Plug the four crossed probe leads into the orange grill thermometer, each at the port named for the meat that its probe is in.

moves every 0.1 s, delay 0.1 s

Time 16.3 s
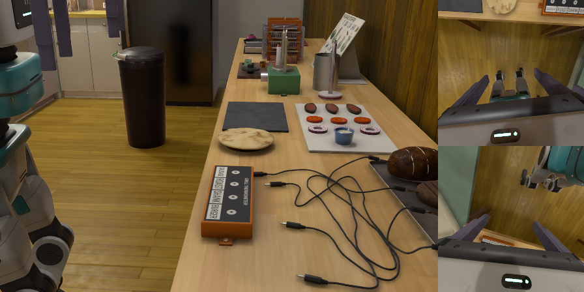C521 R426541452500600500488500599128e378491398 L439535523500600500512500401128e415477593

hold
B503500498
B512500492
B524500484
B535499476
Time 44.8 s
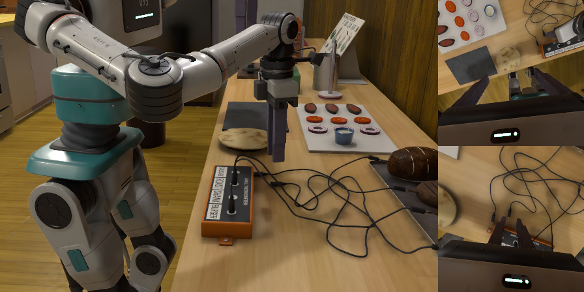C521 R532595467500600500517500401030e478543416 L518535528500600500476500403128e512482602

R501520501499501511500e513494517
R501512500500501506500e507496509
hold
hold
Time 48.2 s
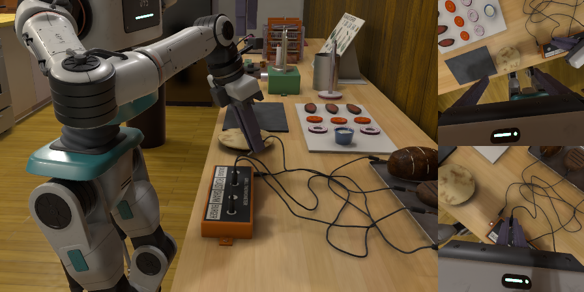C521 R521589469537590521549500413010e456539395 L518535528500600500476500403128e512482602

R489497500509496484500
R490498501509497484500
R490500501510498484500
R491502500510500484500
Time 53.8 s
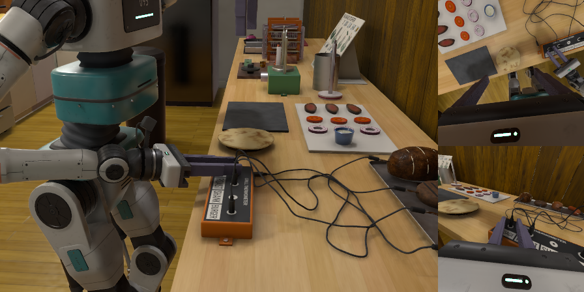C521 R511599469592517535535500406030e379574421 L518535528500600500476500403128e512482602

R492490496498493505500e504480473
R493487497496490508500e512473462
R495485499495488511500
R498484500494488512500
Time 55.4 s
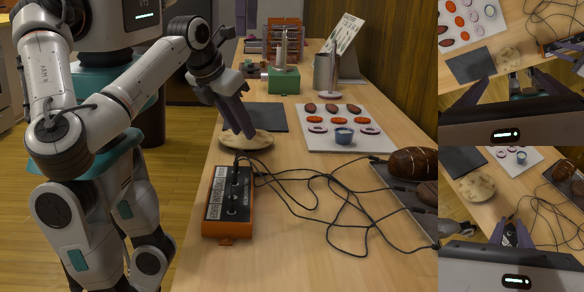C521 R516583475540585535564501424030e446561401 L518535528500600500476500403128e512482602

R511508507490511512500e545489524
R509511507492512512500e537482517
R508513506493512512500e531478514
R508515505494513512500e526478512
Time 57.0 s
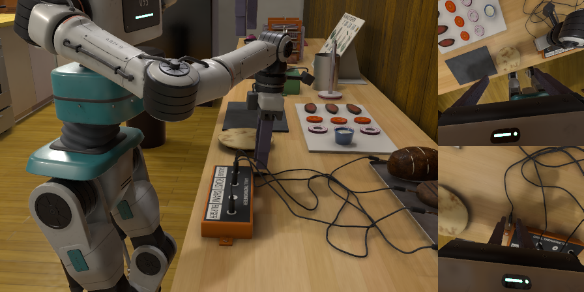C521 R525604481493600500506500400030e482546423 L518535528500600500476500403128e512482602

R500514501
R500515501
R500512501
R500508500
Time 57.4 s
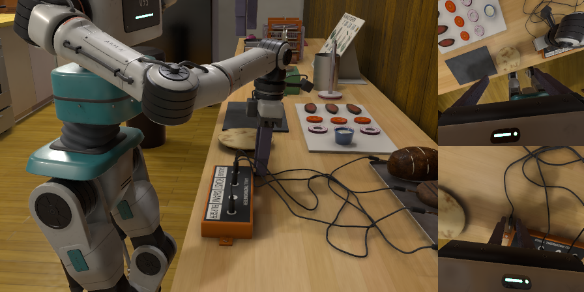C521 R525609481493600500506500400030e481548424 L518535528500600500476500403128e512482602

R500505500500501500500
hold
hold
R500500500500500500470
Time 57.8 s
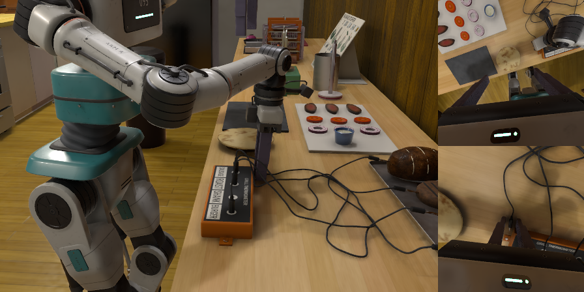C521 R525612481493600500505500400030e481549424 L518535528500600500476500403128e512482602

hold
hold
hold
hold
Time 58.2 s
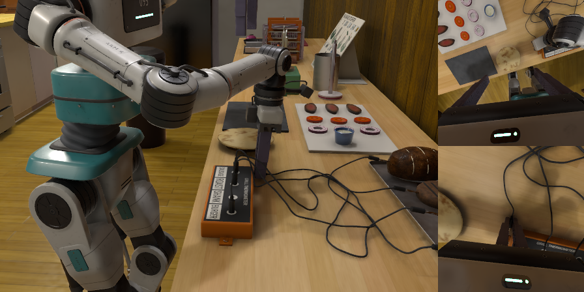C521 R525612481493600500505500400010e481549424 L518535528500600500476500403128e512482602

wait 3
R501482499500497497500
R502464498500494493500
R501458497501491490500
R499460496502488488500
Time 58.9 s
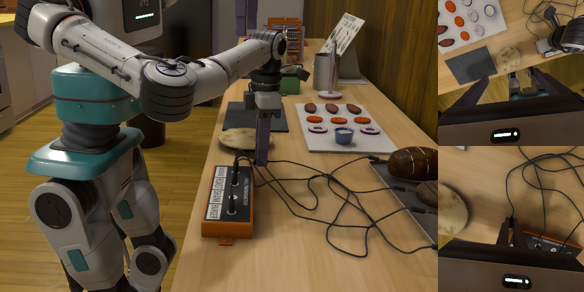C521 R525601481500600500512500401009e481546421 L518535528500600500476500403128e512482602

R497462493503488487500
R496465491503489487500
R495468488504489486500
R494471485505489486500
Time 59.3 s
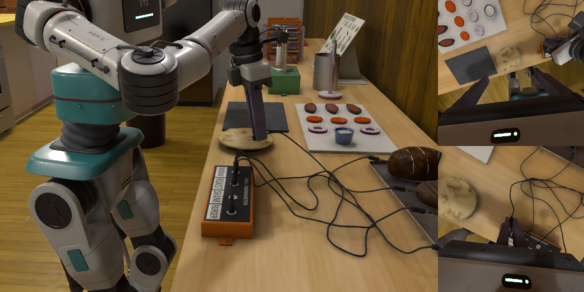C521 R524585477521598506529500404009e476539411 L518535528500600500476500403128e512482602

R492475481506490486500
R491479479506492485500
R491484477507493485500
R491488476508493485500
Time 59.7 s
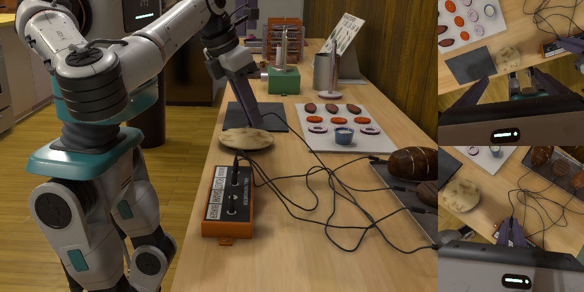C521 R520574469541589519543500409009e459537396 L518535528500600500476500403128e512482602

R490492475508494485500
R489496474509495484500
R490500474509496484500
R491503475509498483500
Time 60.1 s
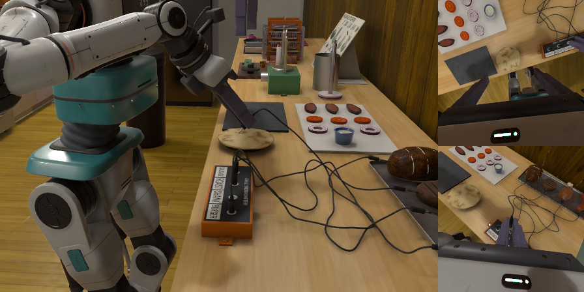C521 R516571457558574534551500414009e426533384 L518535528500600500476500403128e512482602

R491507476510500483500
R492509478509500484500
R495508483507501487500
R498507489505502491500
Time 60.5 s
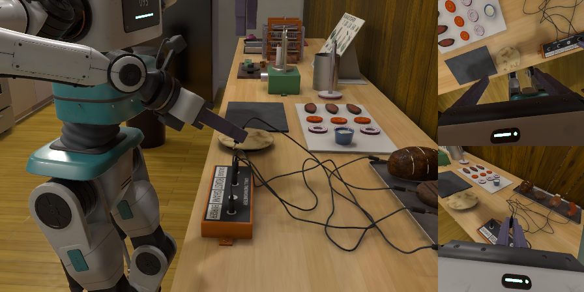C521 R512575448573553544551500414009e400516386 L518535528500600500476500403128e512482602

R498507493504502493500e502490501
R498507493503502494500e506489500
R498508493503502493500
R497513492506503489500
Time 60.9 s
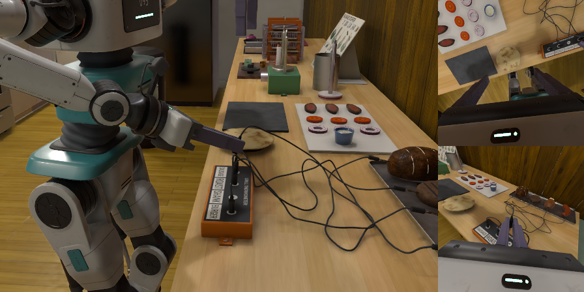C521 R511578444579542544549500413009e399511386 L518535528500600500476500403128e512482602

R496519491508505485500
R497522492508506484500
R498522494506507485500
R499522497505507488500
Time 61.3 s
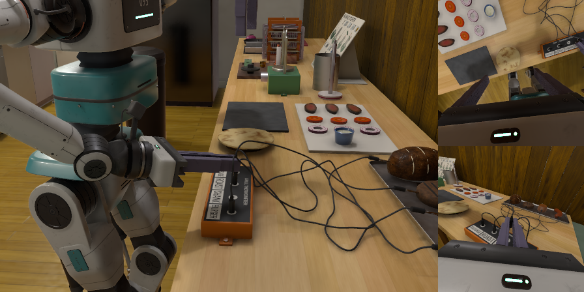C521 R510587441589518541542500409009e402520385 L518535528500600500476500403128e512482602

R500520499504506491500
R500511500502503495500
hold
R500500500
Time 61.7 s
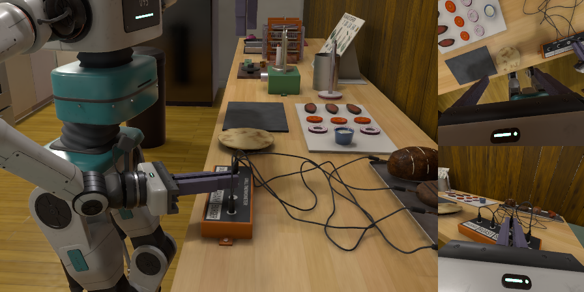C521 R509593440593506536536500407009e405534386 L518535528500600500476500403128e512482602

hold
R500501500
R500503501
R500506501
R500507500
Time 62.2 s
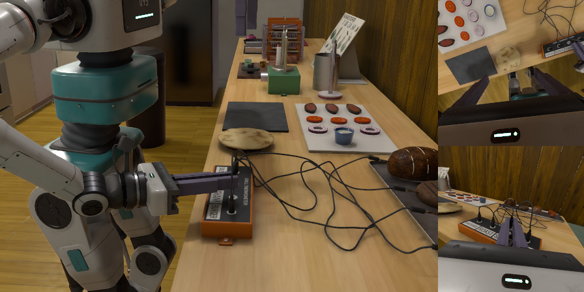C521 R509594440593506536536500407009e405535386 L518535528500600500476500403128e512482602

R500507500
R500508500
R500511500
R500516499499501503500
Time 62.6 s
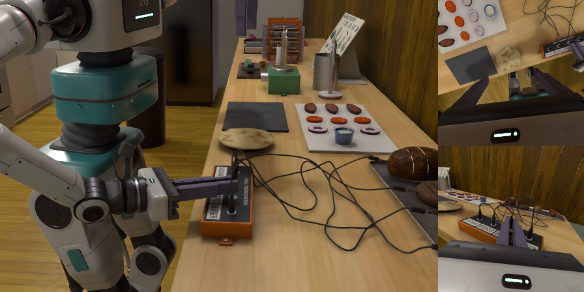C521 R509596441593505536536500407009e405537386 L518535528500600500476500403128e512482602

R500521499498501505500
R500523498498500506500
R500527498498500508500
R500526498
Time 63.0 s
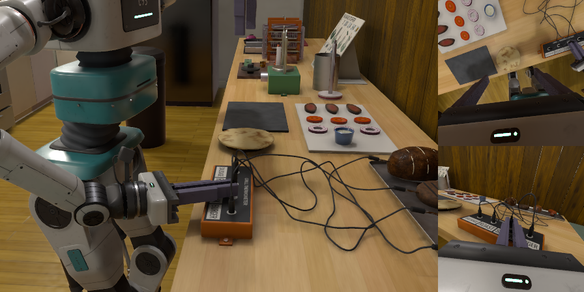C521 R509598441593505536536499407010e405540387 L517535528500600500476500403128e512482602

hold
hold
R500522498498500507500
R500512498499500505500
R500502498500500502500
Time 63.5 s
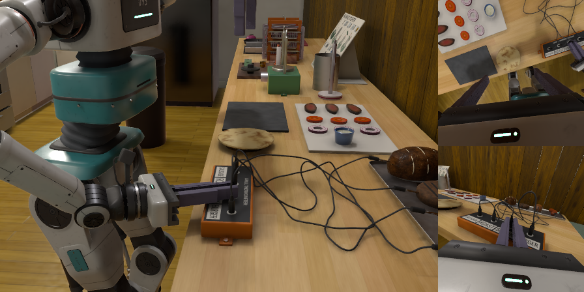C521 R509599441593505536536499407009e406540387 L517535528500600500476500403128e512482602

R500500499
R500499499
hold
hold
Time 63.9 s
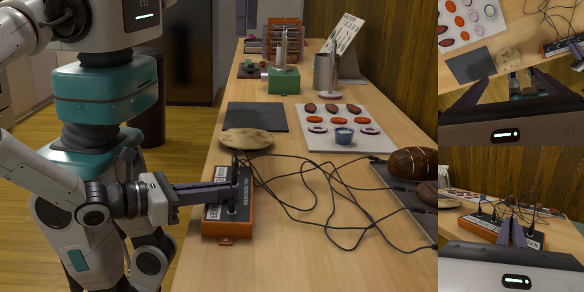C521 R509599441593507536536500407009e405539387 L518535528500600500476500403128e512482602

R500499499500500500520
hold
hold
hold
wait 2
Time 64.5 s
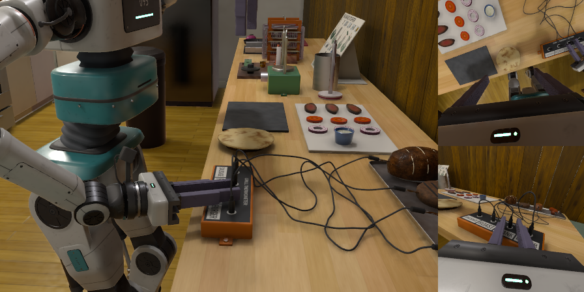C521 R509599440593507536536500407029e405539387 L518535528500600500476500403128e512482602

R499500500
R495498498
R491494496
R486487495
R483480495500500500530
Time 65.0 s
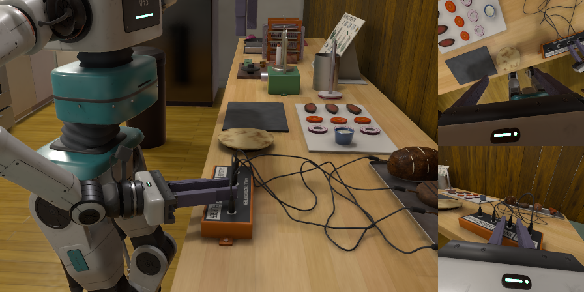C521 R507598439593507536536500407029e404536386 L518535528500600500476500403128e512482602

R483473494
R485470494
R489473496
R493479498500500499500
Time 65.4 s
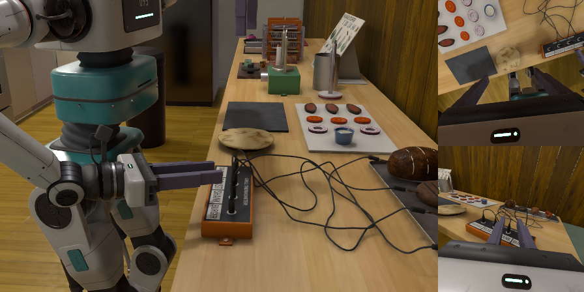C521 R500586437593507536536500407044e402521385 L518535528500600500476500403128e512482602

R497489499
hold
hold
hold
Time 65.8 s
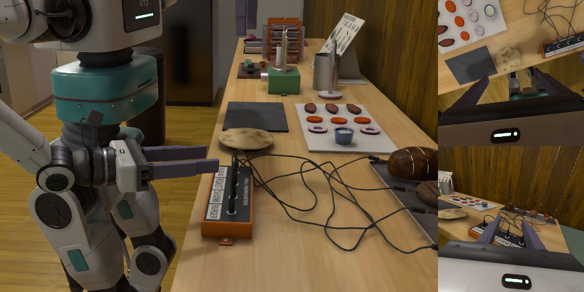C521 R498581436593507535536500407059e401515385 L518535528500600500476500403128e512482602

hold
hold
hold
hold
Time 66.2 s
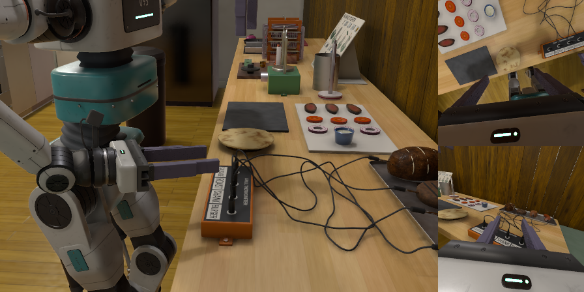C521 R498581436593506536536500407059e401515385 L518535528500600500476500403128e512482602

hold
hold
hold
hold
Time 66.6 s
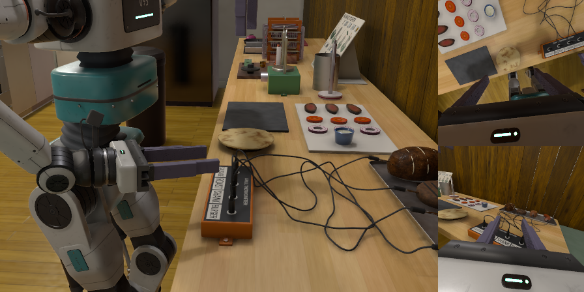C521 R498581436593506536536500407059e401515385 L518535528500600500476500403128e512482602

done
